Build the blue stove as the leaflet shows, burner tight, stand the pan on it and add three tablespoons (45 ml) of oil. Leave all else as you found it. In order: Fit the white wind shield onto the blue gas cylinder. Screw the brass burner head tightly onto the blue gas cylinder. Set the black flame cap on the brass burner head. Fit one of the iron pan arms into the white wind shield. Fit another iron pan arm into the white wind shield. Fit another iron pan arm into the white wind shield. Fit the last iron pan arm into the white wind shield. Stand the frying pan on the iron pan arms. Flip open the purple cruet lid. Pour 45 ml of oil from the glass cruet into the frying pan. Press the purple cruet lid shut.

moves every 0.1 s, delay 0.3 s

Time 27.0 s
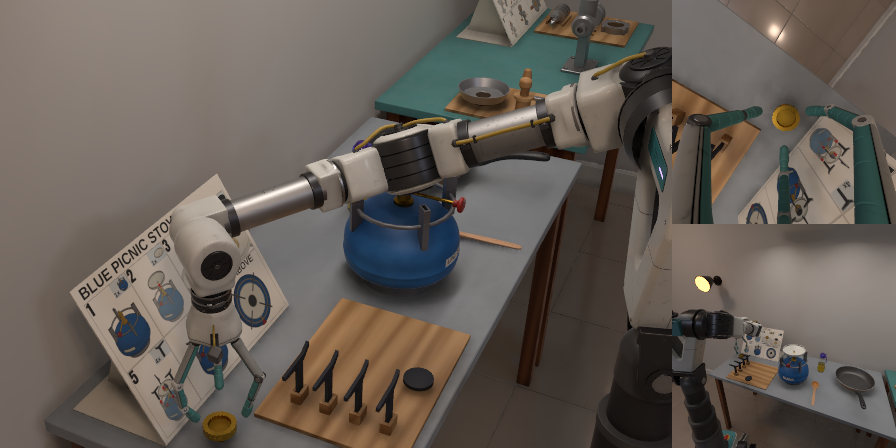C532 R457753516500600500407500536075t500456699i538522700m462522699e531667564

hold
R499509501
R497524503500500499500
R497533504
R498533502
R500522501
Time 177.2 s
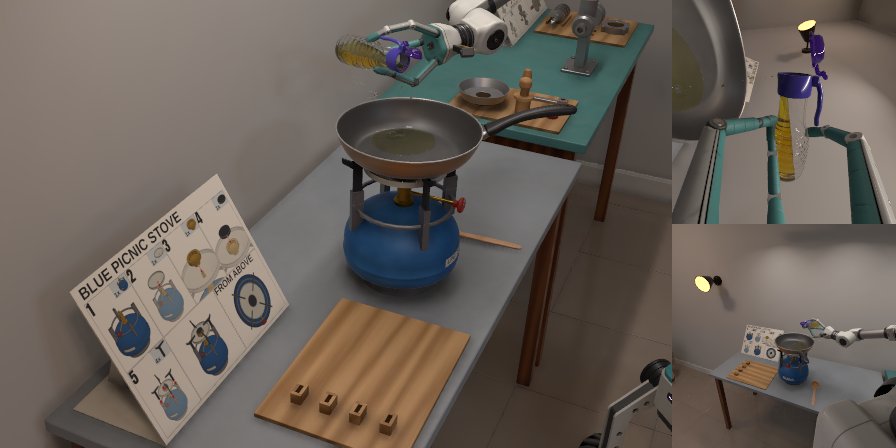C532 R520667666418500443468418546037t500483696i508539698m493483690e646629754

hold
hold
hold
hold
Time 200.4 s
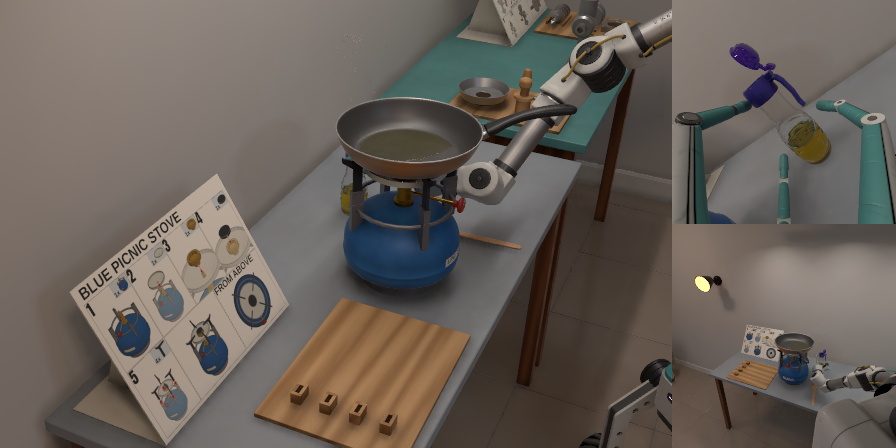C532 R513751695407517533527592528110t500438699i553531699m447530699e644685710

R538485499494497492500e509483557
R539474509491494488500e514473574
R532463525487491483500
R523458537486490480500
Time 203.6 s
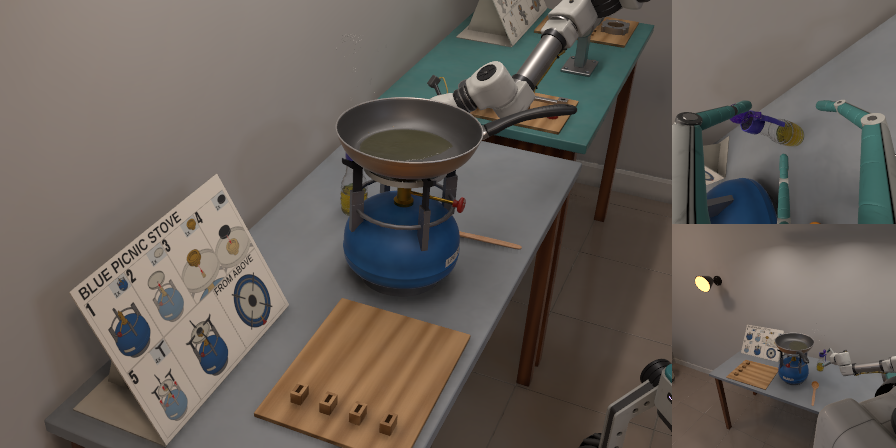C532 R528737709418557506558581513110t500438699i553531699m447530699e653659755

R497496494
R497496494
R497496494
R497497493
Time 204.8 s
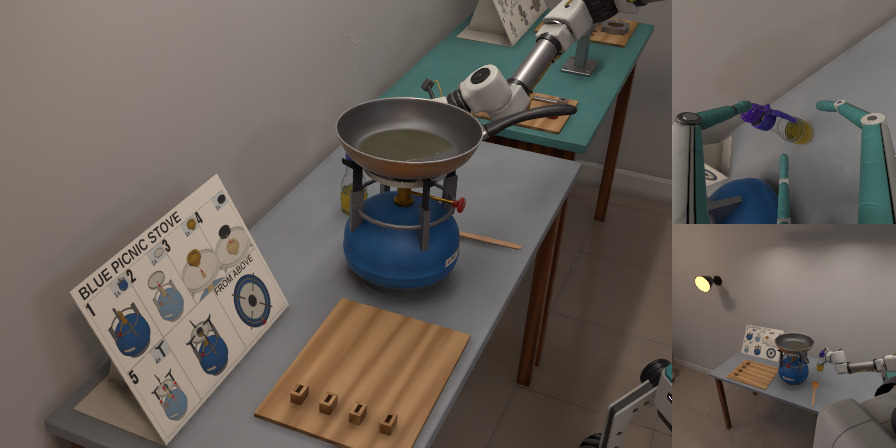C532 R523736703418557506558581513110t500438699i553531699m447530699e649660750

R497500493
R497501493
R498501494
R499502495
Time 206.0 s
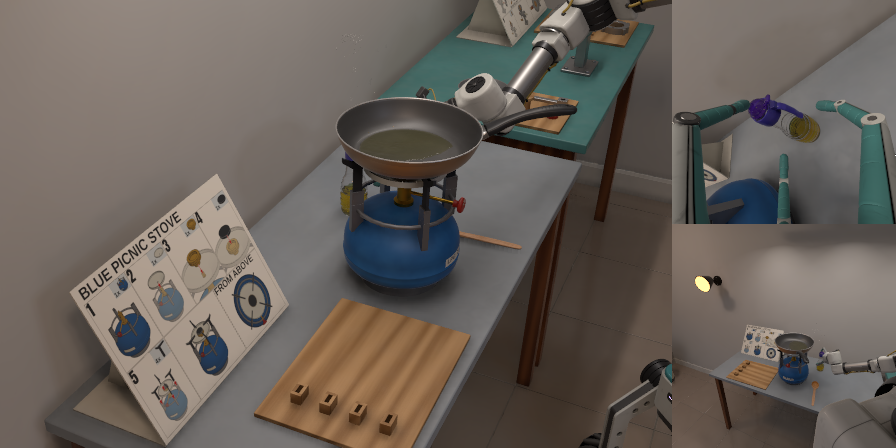C532 R520739699418557506557581513112t500435699i553531699m447530699e647663745

R502512501t500511501
R502512500t500515501
R501513500t500517501
R501514500t500519501
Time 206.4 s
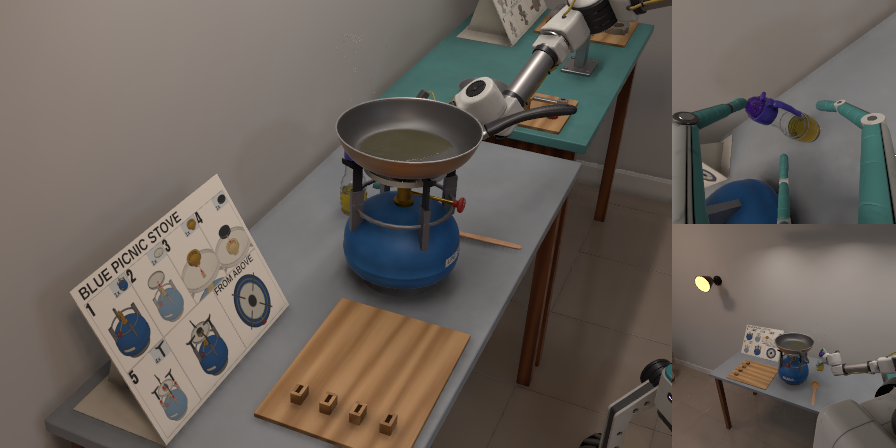C532 R520741699417556506556582513115t500430699i553531699m447530699e647665744

R502516500t500521501
R502517500t500524501
R503518500t500527501
R502520501t500531501
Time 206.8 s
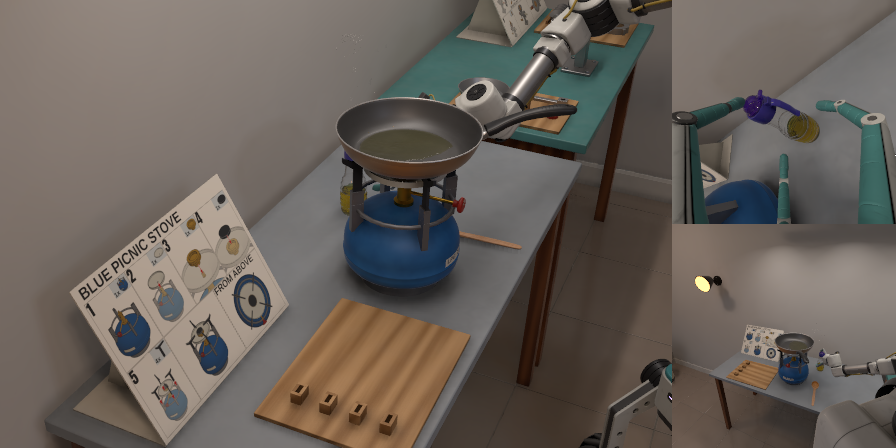C532 R520742699417555506555582512117t500428698i553531699m447530699e647666743

R502521501t500533501
R499501500500500500500t500534501
Rt500535501
hold
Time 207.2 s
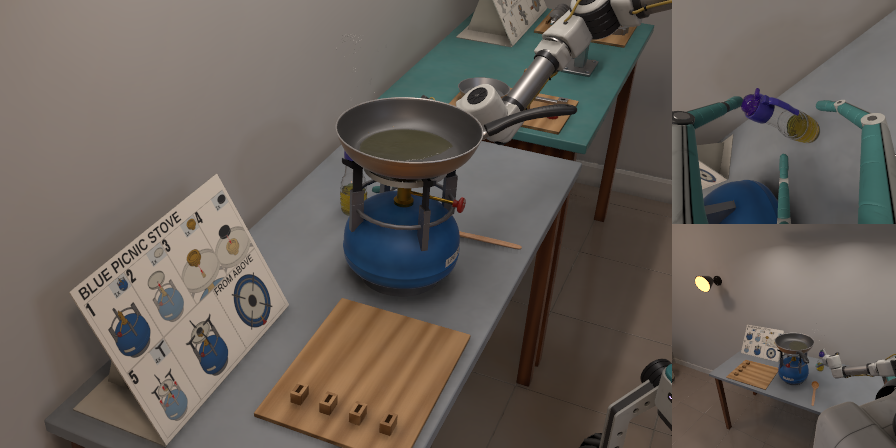C532 R520743699416554506554583512119t500425698i553531699m447530699e647667743

hold
hold
hold
R502503500t500522501
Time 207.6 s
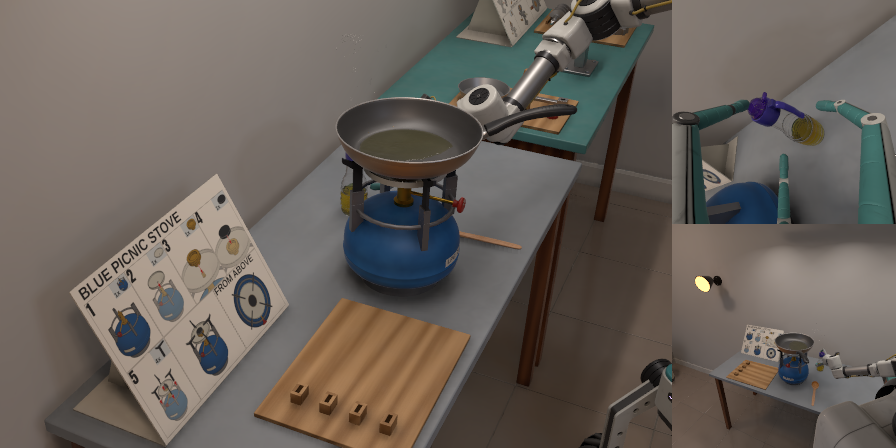C532 R519741699414551506551585512111t500436699i553531699m447530699e648668743

R503495500t500519501i502501500m498501500
R505486502501500496500t500512502i507504500m493504500
R509477504501500495500t500502502i511506500m488507500
R519469512500501494500t500494502i511506500m489506500
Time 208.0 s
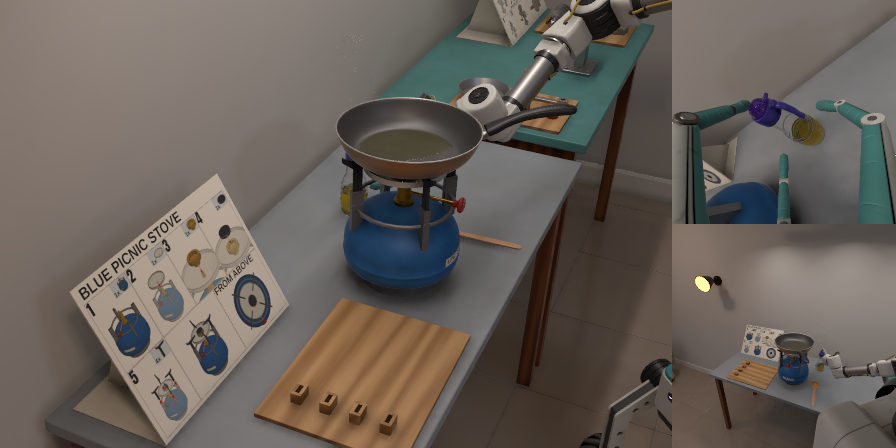C532 R519741699414551506551585512110t500438699i553531699m447530699e648667744

R529463519500501492500t500486501
R540460526500501490500t500484499
R545459529500501489500t500487498
R542465526500501490500
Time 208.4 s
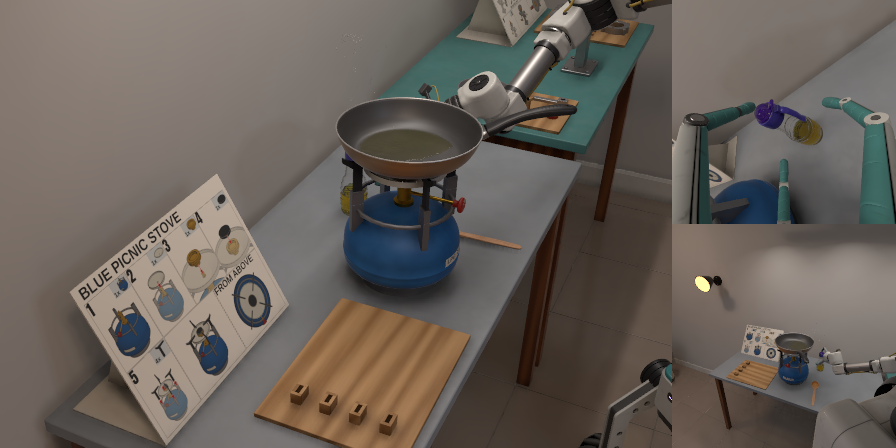C532 R521735700417555506555583512124t500442701i564537700m436537700e649662748

R533472520500501493500t500497499
R520484511
R509491504
R503497500500500499500
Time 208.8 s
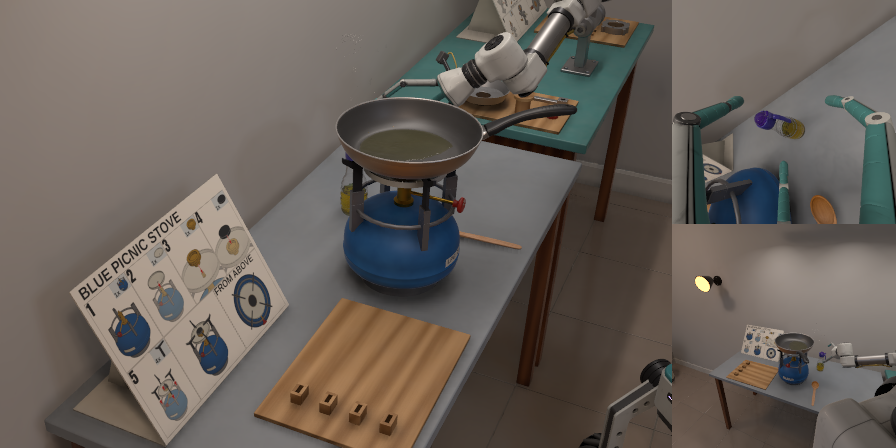C532 R535722710423564507564576511139t500424700i566538700m434538700e656650762

hold
hold
hold
hold
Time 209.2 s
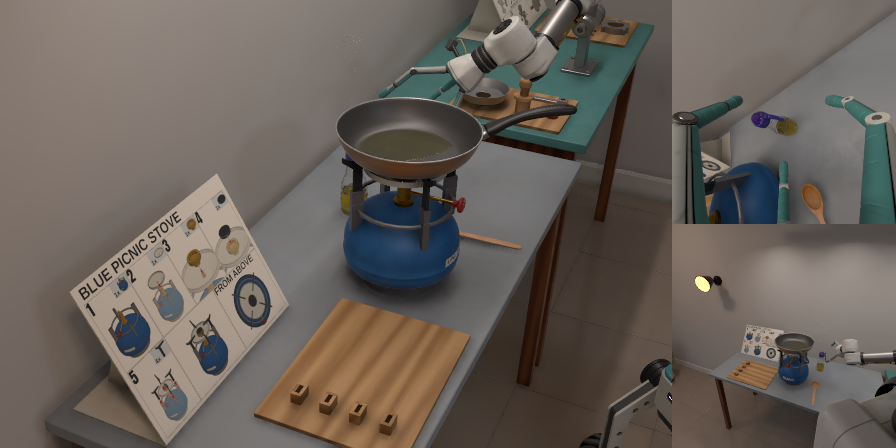C532 R540719713426567507567574511140t500424700i566538700m434538700e660647766

hold
hold
hold
hold
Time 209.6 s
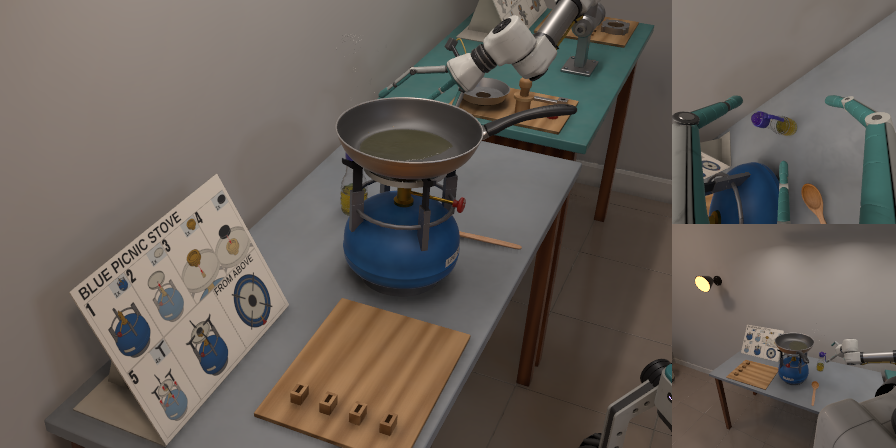C532 R540719713426567507567573511140t500424700i566538700m434538700e660646766

hold
hold
hold
hold
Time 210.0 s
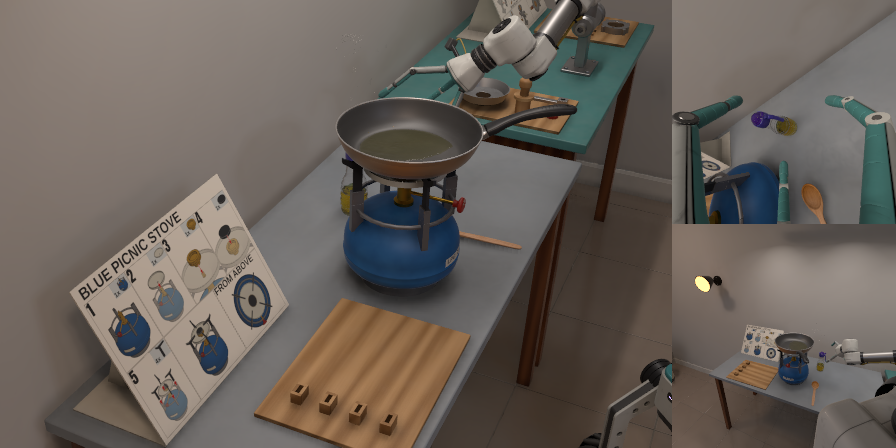C532 R540719713426567507567573511140t500424700i566538700m434538700e660646766

hold
hold
hold
hold
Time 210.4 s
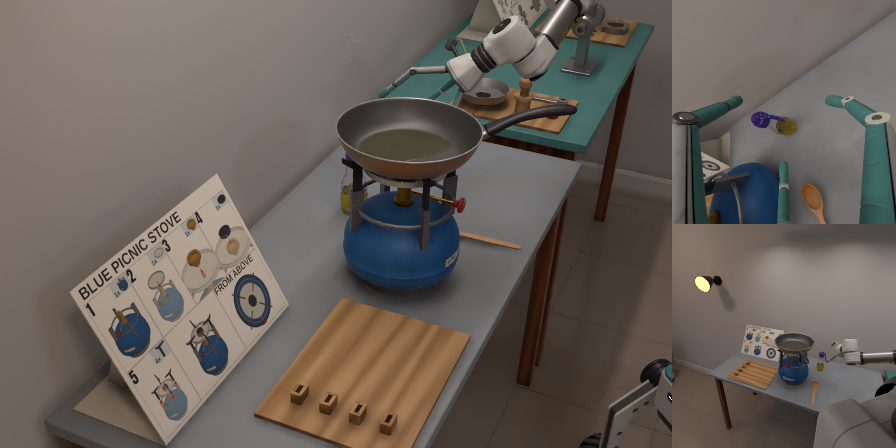C532 R540719713426567507567573511140t500424700i566538700m434538700e659646766

hold
hold
hold
hold
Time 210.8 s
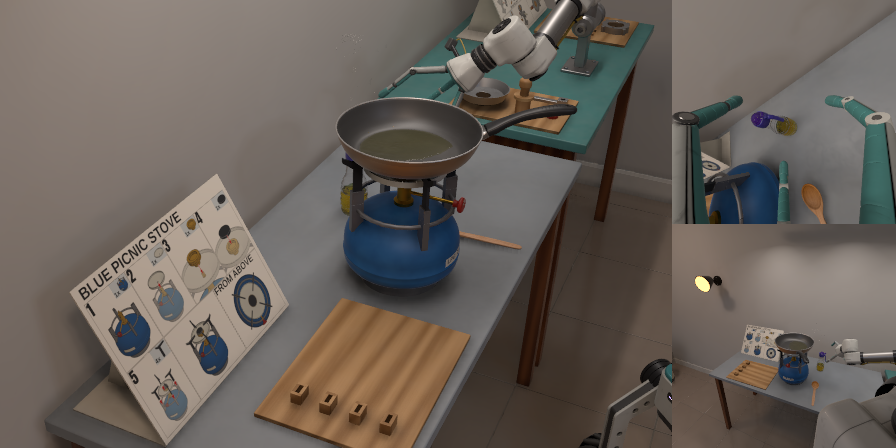C532 R540719713426567507567573511140t500424700i566538700m434538700e659646766

done
